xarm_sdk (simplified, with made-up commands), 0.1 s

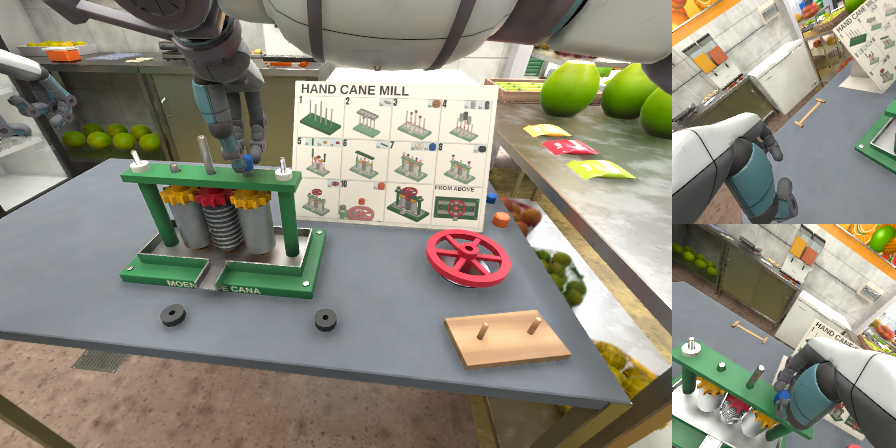R 677 207 219, 3 3 -100, 100 2 3, 11, tips 22 43 152, 35 73 154, 8 75 154. L 742 616 215, 0 0 -100, -97 26 0, 17, tips 25 -32 134, 25 -84 136, 9 -54 93. Base. Head 8 36. Camera 278 11 397, 80 11 -59, 13 -99 0
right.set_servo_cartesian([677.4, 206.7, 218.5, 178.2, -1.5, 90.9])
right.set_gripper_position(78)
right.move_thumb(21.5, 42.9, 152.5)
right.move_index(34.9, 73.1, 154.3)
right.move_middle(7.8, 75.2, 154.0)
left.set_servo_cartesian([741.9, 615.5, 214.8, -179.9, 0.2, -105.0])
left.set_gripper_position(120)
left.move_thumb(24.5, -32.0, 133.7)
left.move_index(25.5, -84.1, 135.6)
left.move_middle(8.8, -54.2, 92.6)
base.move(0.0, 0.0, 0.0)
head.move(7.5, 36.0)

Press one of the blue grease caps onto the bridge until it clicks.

right.set_servo_cartesian([677.5, 206.7, 214.0, 178.3, -1.5, 91.0])
right.set_gripper_position(0)
right.move_thumb(25.5, 77.7, 137.5)
right.move_index(30.3, 53.5, 145.8)
right.move_middle(7.5, 58.5, 145.3)
left.set_servo_cartesian([742.0, 615.7, 214.6, -179.9, 0.2, -105.0])
left.set_gripper_position(123)
left.move_thumb(24.6, -32.1, 133.7)
left.move_index(25.6, -85.0, 135.7)
left.move_middle(8.8, -54.4, 91.9)
base.move(0.0, 0.1, 0.0)
head.move(7.7, 36.0)
